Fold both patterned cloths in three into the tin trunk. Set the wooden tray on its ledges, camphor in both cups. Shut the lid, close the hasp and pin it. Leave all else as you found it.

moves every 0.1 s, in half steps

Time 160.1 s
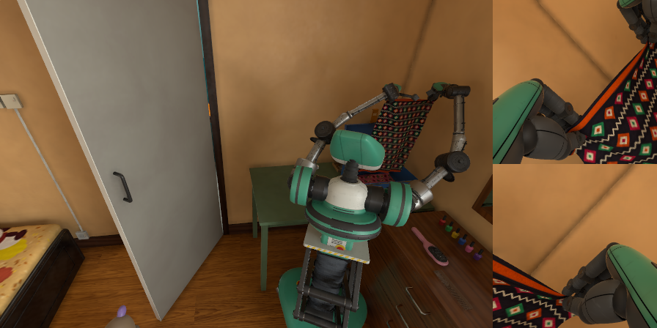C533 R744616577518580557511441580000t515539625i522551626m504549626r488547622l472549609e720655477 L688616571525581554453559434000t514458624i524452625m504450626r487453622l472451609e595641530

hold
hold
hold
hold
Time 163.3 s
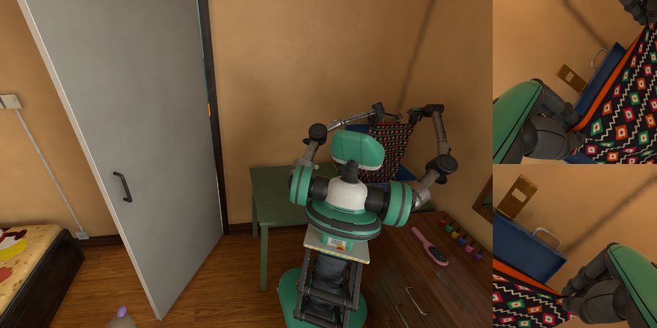C533 R743659597514593534507464593000t515539625i522551626m504549626r488547622l472549609e720667488 L686658591509593536451536420000t514458624i524452625m504450626r487453622l472451609e589650543

R491548560509518498500 L491546560508498494500
R491546560511520497500 L490546562508498494500
R490548562511520497500 L490546562510498495500
R492548562511518497500 L492546562510498495500
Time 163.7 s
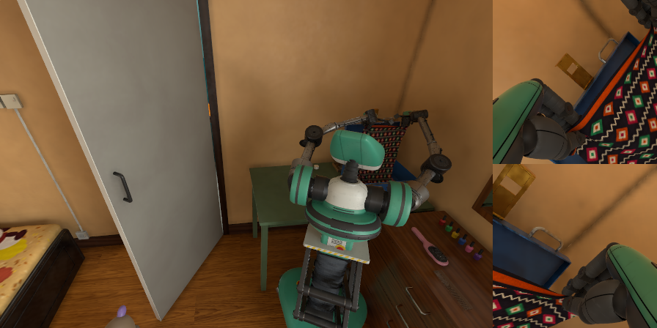C533 R741671611521590539521458588000t515539625i522551626m504549626r488547622l472549609e718670493 L684669605513590543454543422000t514458624i524452625m504450626r487453622l472451609e586656549

R493546560511518497500 L493544560510498495500
R493540552511516497500 L493542554508498494500
R495528532507510498500 L494528534506498495500
R497518510 L497518510502498499500
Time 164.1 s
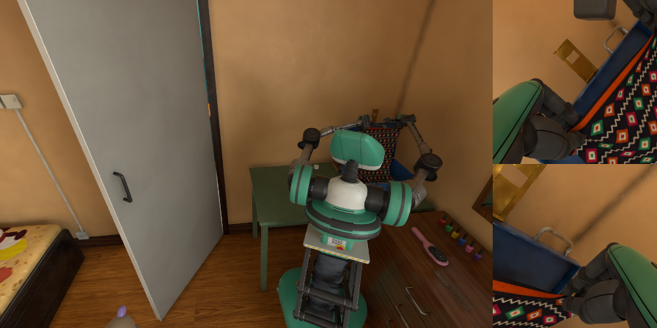C533 R740678621525588541528453584000t515539625i522551626m504549626r488547622l472549609e714673500 L683677615514587546457548423000t514458624i524452625m504450626r487453622l472451609e584661553

R504526478498496499500 L502524480499498502500
R508544457494488500500 L506540458495498503500
R510554445492482500500 L507552446493498504500e499502502
R509560442489480501500 L507556442493498504500e502500501
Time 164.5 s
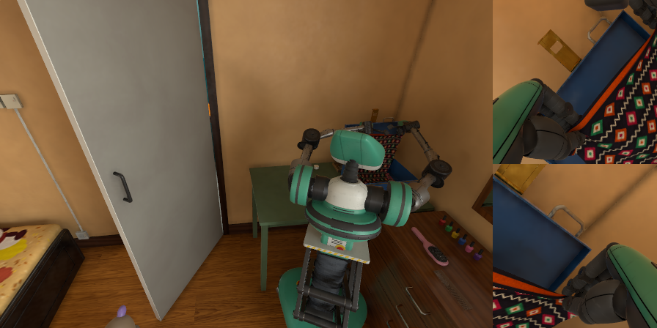C533 R741687612522589540521456587000t515539625i522551626m504549626r488547622l472549609e721678492 L684686607512589544457544421000t514458624i524452625m504450626r487453622l472451609e583663554

R507560440489480501500 L505558441493496504500
R507560440489482501500 L505560441491496504500
R507560440489482501500e531520444 L506560443490498505500
R507560440489480503500e526518441 L507558442490498505500
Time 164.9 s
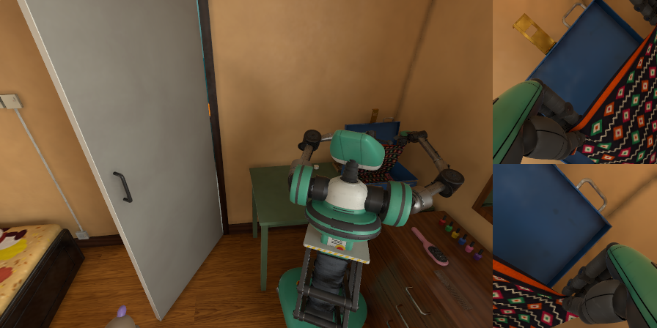C533 R743700600518592536509462592000t515539625i522551626m504549626r488547622l472549609e728683480 L686699595508592538458538418000t514458624i524452625m504450626r487453622l472451609e585665554

R507560440489480503500 L507558442490496505500
R507558440489480501500 L507558442491496504500
R507560440489480501500 L507560442490498505500e520512495
R507560442489480501500 L506558443492498506500
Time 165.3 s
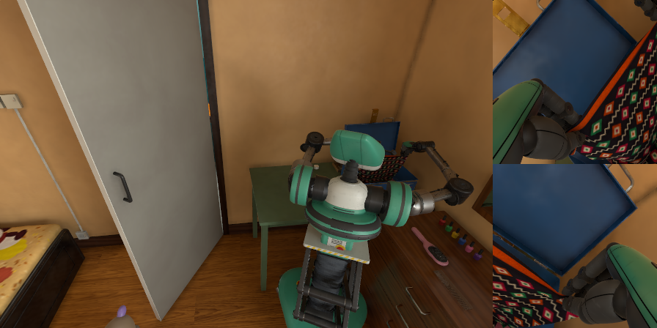C533 R744711589513594532498468595000t515539625i522551626m504549626r488547622l472549609e732688468 L687710584505594533459532415000t514458624i524452625m504450626r487453622l472451609e588668554

R507560442489480501500 L506558443492498506500
R507558440489480503500 L507560442490498505500e525542501
R507558440489480503500 L507560442490496505500e524566505
R507556442489480501500 L506558443491496504500e524574503
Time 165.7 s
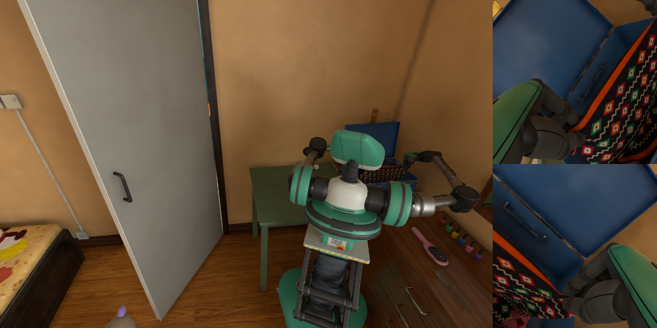C533 R745725575508596526484476596000t515539625i522551626m504549626r488547622l472549609e734691459 L688724570500596526460524412000t514458624i524452625m504450626r487453622l472451609e594676553

R506550450491482502500 L504552451493498502500e521562500
R505540460494486500500 L503540461495498503500e516540496
R503522476496492501500 L502522478i495513494
L500506492
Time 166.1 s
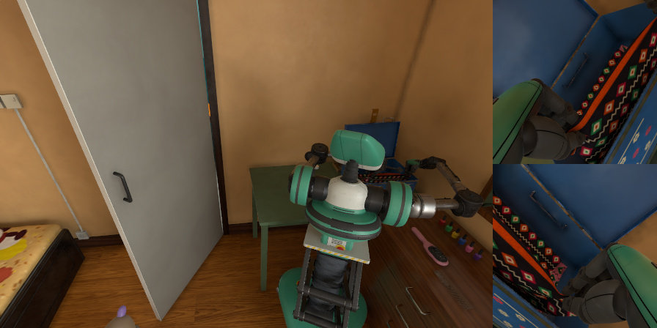C533 R746732568506597522477479595000t515539625i522551626m504549626r488547622l472549609e734693454 L689731563499597523460521411000t514458624i524451625m504450626r487453622l472451609e597685553

R499498498
hold
hold
hold
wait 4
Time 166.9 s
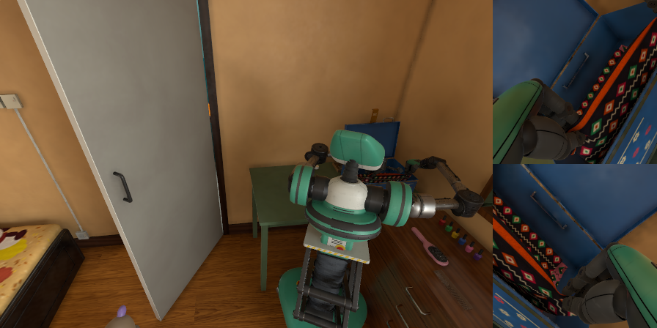C533 R746732568505597522476480595000t515539625i522551626m504549626r488547622l472549609e734693454 L689731563499597523460521411000t514458624i524451625m504450626r487453622l472451609e597685553

hold
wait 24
R497504518498508499500 L497506518498500501500
R495510538496518499500 L496514536495498503500
R492518556492526498500 L494520557491496504500
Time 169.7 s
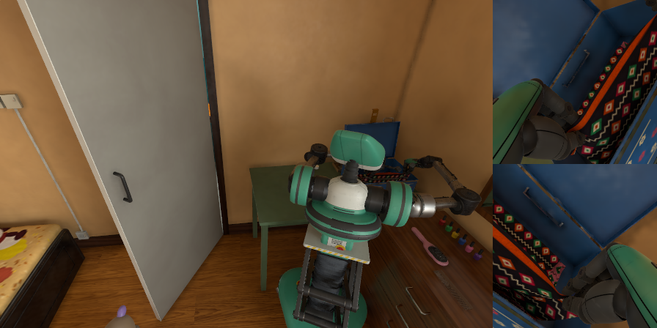C533 R746734573507598520484482597000t515539625i522551626m504549626r488547622l472549609e734693457 L688733568497598521461518410000t514458624i524451625m504450626r487453622l472451609e596686553

R491520566490532499500 L493524567491496504500
R488520569490534499500 L494524571491496504500
R488520569492534498500e481490580 L494524571491496504500
R489522568492532498500 L493526569493496502500
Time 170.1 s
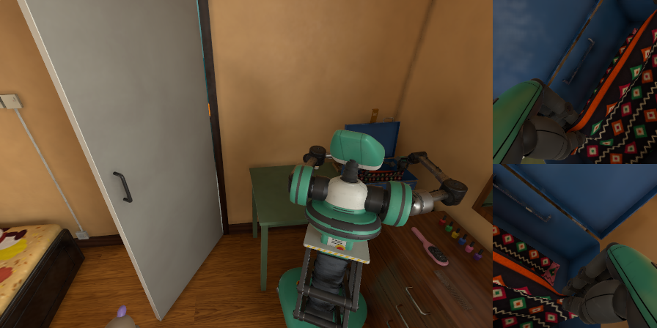C533 R744739587510599510508489599000t515539625i522551626m504549626r488547622l472549609e732692472 L687739583494599514463510408000t514458624i524451625m504450626r487453622l472451609e595689554

R491526566494528498500 L494528565493496502500
R491536560496518499500 L493536558
R493542554 L495542553
R494546550 L494546550e501536498
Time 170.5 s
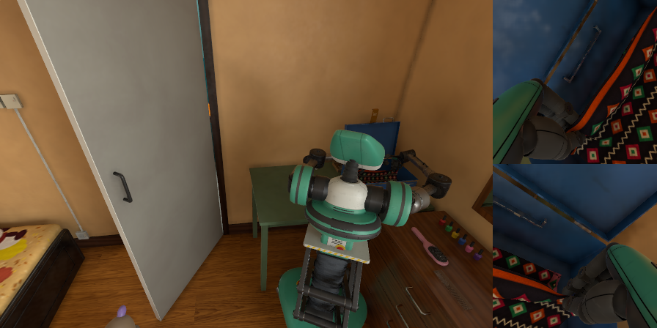C533 R742746599511599506519492598000t515539625i522551626m504549626r488547622l472549609e725694487 L686747595492599511465508407000t514458624i524451625m504450626r487453622l472451609e596694554

R494546548501500498500 L494546548e503534497
R494548542 L496548543e504528493
R494550536 L496548534
R496548528 L497546526
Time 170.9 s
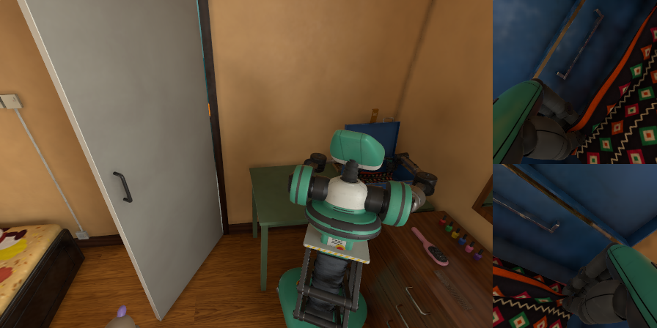C533 R741757608511599506519492598000t515539625i522551626m504549626r488547622l472549609e718699498 L685757603493599511464508407000t514458624i524451625m504450626r487453622l472451609e597700553

R498546522 L496546520
R498536514 L498538514
R498526506 L500526506
R499514502 L500514500
